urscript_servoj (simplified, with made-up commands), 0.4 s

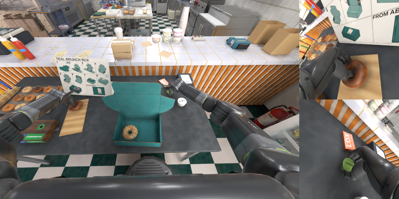R joints 57 22 -71 55 32 -46 49, 653 -186 21, 5 -1 -100, 100 -5 5, 38, tips 15 19 125, 21 73 126, 4 71 126, -12 65 122, -28 68 109. L joints 55 56 -74 54 47 -41 61, 546 580 24, 1 1 -100, -74 -67 -1, 27, tips 15 -25 124, 21 -68 125, 4 -67 125, -12 -63 121, -27 -65 109. Torso joints 370. Base. Head -1 51. Camera 70 0 656, 62 -1 -78, -2 -100 0
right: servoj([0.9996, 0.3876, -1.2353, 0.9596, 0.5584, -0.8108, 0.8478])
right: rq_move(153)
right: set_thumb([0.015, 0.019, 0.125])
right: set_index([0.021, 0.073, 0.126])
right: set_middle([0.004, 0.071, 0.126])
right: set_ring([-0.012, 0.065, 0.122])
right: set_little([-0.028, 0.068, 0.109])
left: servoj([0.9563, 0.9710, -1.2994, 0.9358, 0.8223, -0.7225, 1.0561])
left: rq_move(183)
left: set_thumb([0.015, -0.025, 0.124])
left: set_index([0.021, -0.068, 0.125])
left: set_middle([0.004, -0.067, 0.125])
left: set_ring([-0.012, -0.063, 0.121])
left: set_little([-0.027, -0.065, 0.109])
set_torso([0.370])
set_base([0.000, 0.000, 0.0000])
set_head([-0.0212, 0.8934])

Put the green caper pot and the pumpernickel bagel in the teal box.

right: servoj([1.0367, 0.5191, -1.1969, 1.2341, 0.6084, -0.9756, 0.8377])
right: rq_move(193)
right: set_thumb([0.016, 0.032, 0.122])
right: set_index([0.021, 0.064, 0.124])
right: set_middle([0.004, 0.067, 0.124])
right: set_ring([-0.012, 0.066, 0.122])
right: set_little([-0.027, 0.068, 0.109])
left: servoj([0.9731, 1.1239, -1.2790, 1.2366, 0.8194, -0.8076, 1.0459])
left: rq_move(224)
left: set_thumb([0.016, -0.033, 0.123])
left: set_index([0.021, -0.064, 0.124])
left: set_middle([0.004, -0.063, 0.124])
left: set_little([-0.027, -0.064, 0.109])
set_head([-0.0191, 0.8933])
